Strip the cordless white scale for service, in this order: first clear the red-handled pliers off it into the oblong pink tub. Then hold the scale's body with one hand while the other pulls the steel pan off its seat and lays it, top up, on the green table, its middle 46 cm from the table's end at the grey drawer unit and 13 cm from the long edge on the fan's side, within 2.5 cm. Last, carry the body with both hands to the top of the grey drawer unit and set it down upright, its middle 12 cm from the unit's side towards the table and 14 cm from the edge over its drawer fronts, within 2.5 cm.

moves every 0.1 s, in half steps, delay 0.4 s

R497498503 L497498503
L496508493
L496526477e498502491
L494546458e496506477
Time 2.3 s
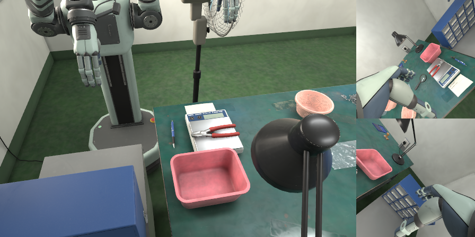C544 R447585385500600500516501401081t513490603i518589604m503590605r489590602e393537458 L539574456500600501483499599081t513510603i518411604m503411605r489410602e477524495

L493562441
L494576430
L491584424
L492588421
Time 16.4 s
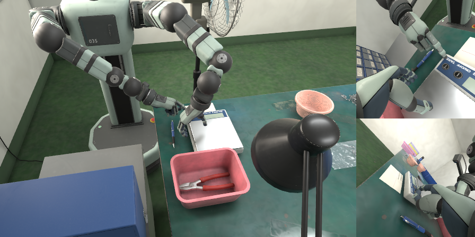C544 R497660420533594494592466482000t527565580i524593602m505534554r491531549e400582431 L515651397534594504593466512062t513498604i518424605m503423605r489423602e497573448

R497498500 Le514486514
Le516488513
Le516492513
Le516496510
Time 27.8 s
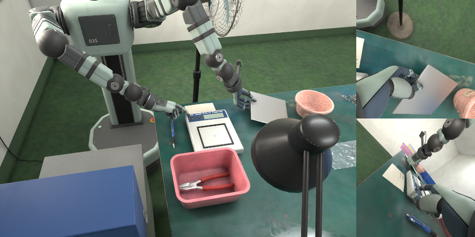C544 R498664420538592494591462483000t527565580i524592602m505534554r491531549e400587430 L579655436594531483527406479000t516458602i520447605m503446603r490446601e506560459

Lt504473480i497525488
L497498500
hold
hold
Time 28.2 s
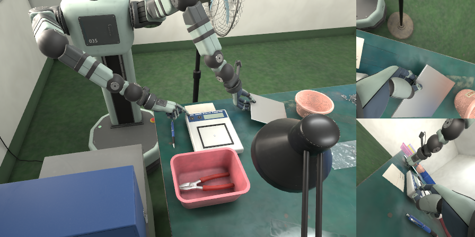C544 R498664420538592494591462483000t527565580i524592602m505534554r491531549e400587430 L579655436594531483527406479000t516457602i520446605m504446604r490447601e506560458

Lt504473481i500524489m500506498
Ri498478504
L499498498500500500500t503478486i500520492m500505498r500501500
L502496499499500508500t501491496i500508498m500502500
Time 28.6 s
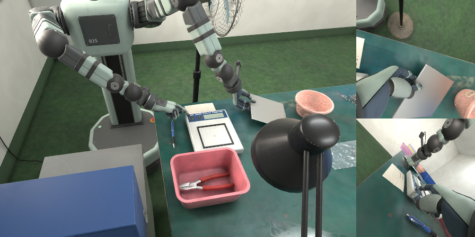C544 R498664420538592494591462483000t527565580i524592602m505534554r491531549e400587430 L579655436594531483527406479000t515457602i517446605m504446604r490447601e506560458

L504494499498498517500t501500500i501500500m500499500r500499500
L506496501498498523500t500500499i501499500
L503500500499498524500t500500499i500499500m500499500r500499500
Ri498478505 L501502502499496527500t500500499m500499500r500499500
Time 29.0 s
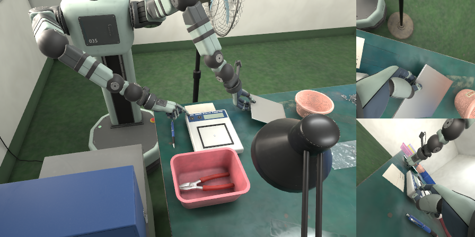C544 R498664420537592494591462483000t527565580i524592602m505534554r491531549e400587430 L579655436594531483527406479000t515457602i516446605m504446604r490448601e506560458

L500504500497496528500t500502500i499498500m500497500r500497500
L498504501497496528500t499510501i500493500m500493500r500492500
L498504501500496528500t499520503i501490500m500490501r500490501
L500504503500496528500t498523502i501489500m499488501r500487501
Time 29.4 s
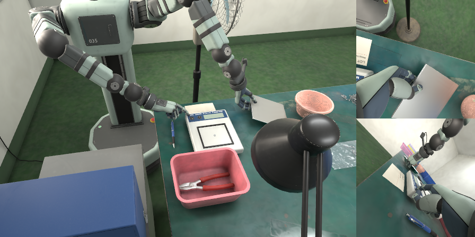C544 R498664420537593494591462483000t527565580i524592602m505534554r491531549e400587430 L579655435588545484542411480003t515459602i517443605m504445604r490446601e510558463

L498506501499496527500t499520502i501489500m499488501r501484500
L498506501499494527500t499517500i501488499m499488500r501482498
R491518502 L498506501500494526500t500514500i500487499m500488500r500488499
R491508502 L494502502500498516500t500510500i500488499r499496500
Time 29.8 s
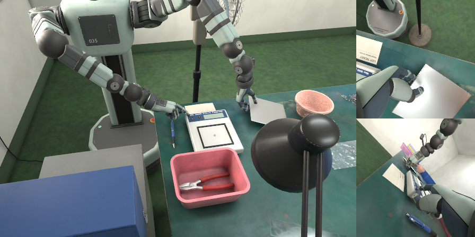C544 R498664420537593494591462483000t527565580i524593602m505534554r491531549e400587430 L579657436576563486561423483019t514468603i517437605m504437605r489438601e517560468

R490494503i497478504 L488498505t500506500i500495500m500495500r499501501
R486478502 L483488504500500500500i500498500m500499500r500503501
R482466497i498481502 L480476504m500501500r500503501
R475462489 L485462504i500501500m500502500r500503500
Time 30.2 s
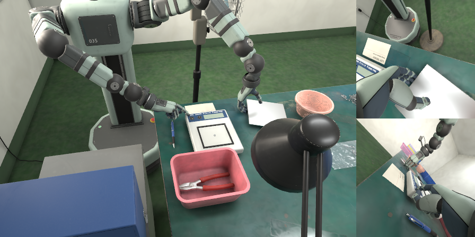C544 R498664420537593494591462483000t527565580i524593602m505534554r491531549e400587430 L579659436562578489576437486058t513492605i518421605m503422605r490418601e523564472

R470464486i501510499 L493454504i500503500m500503500r500503500
R478478492i502516498 L496466501i500503500m500503500
Ri502515497 Li500503500m500503500
Ri501510498 Li500503500m500503500
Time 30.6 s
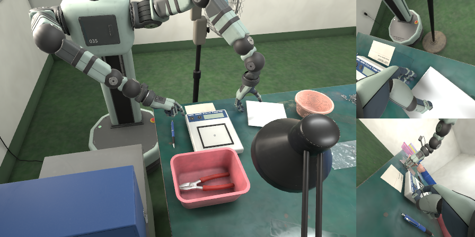C544 R496660420534594494592465483000t527565580i522572606m505534554r491531549e399582430 L576657436560579489578439486067t513497605i518417605m504418605r489420602e522561473

Ri501507498
L497498503i500502500
Ri500502499
hold
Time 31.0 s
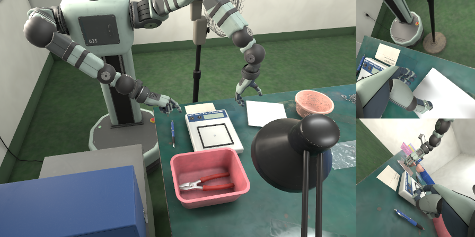C544 R491655417534594494592466483000t527565580i524585604m505534554r491531549e395577429 L575650436561579489578438486064t513497605i518421605m504421605r490423602e520557474

R497498503
hold
hold
hold
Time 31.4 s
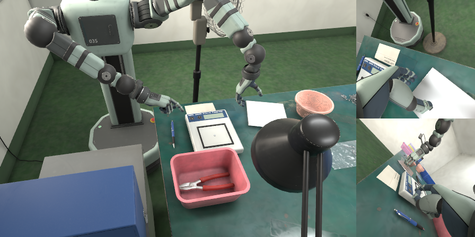C544 R492655417534594494592466483000t527565580i524592602m505534554r491531549e395577429 L575650437561579489578438486062t513497605i517423605m504423605r490423602e520557474

Rt503502500i500504498m500499503
Rt512507497i499510495m500503527r500497511
Rt517513492i499520487m499536551r499514541
Rt515517486i498521485m499586533r495558549
Rt509516484i499515488m499590503r494586523
Rt502510489m500554485r495571495
Ri500504495m500516489
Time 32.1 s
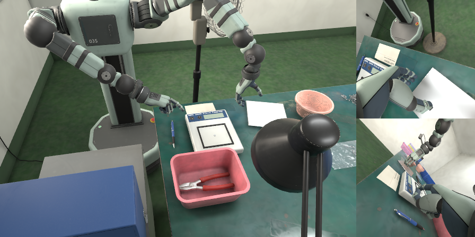C544 R492655418534594494592466483000t532567580i524596600m505532562r492530552e395577429 L575650437561579489578438486061t513497605i517423605m504423605r490423602e520557474

Ri500503496m500504495r500510492
R497498503502500499500m500504495r500507494 L496498501500498500500t500502500i500499500m500499500r500499500
R495492504516504497500t500500501m500505495r500505495 L485496492498484504500t500505500i500495500m500495500r500495500
R489486506535510492500r500504496 L471492477496468508500t500508500i500492500m500492500r500492500
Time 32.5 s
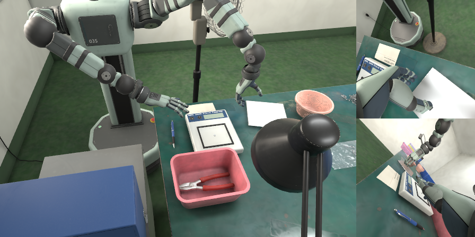C544 R492655418534594494592466483021t548586564i523617585m503622593r486607594e395577429 L575650437561579489578438486061t513497605i517423605m504423605r490423602e520557474

R485480510554518486500t500500499 L455486465495450512500t500510499i500491500m500490500r500490500
R482476513571522482500e446546472 L443484454494434518500t500508499i500492499m500492500r500492500
R482474515583524481500 L435482447494422521500i500496499
R482474513587528480500 L433482444494416521500
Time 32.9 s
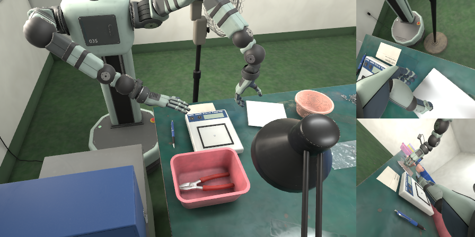C544 R491654418534594498592466480024t547587563i523620581m503628587r485620584e394577429 L574650436560580492579440490065t513499605i518422605m504422605r489421602e520557474

R488470505588528481500 L442484446493414519500
R496468495588528481500 L452486452493414514500t500501500e517520504
R506466482590530483500t499501500 L467490457494410508500e513520500
R513466471588528487500 L479494463497412505500
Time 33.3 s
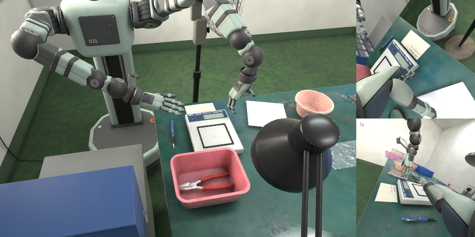C544 R489649422548580537582474450025t547587562i523620581m503629586r485621582e382586423 L562648426548587514581450531081t513509604i518411604m504411606r489410602e522559475

R516466463591528487500t500500501 L485494463498410501500
R518466462589530485500 L489494465500410500500
R515476462591530487500 L492496468498410501500
R514488457591530487500t501500500 L493496472497412500500
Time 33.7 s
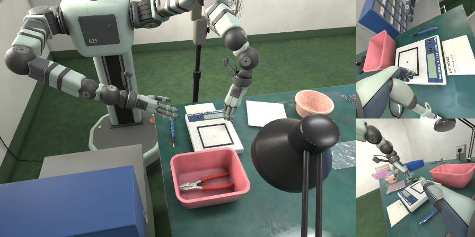C544 R489641421568536564566507426025t547587562i523620581m503629586r485621582e374599421 L551645416522592534548460578081t513511603i518411604m504411606r489410602e524562476

R513500453588530487500e514564520 L496498480498414501500
R512508451588530487500t499500500 L498500486498412504500
R510512453586528488500t498501500 L501504492497410505500
R508510457578526487500t497501500 L502506496494410505500
